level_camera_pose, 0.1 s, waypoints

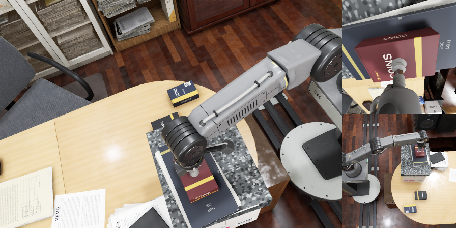R -68 733 258, 0 100 -1, 42 -1 -91, 0. Camera 1811, -15 85 51, 98 17 0
R483683315500600499542499409000

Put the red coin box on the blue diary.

R483684315500600500542500409000
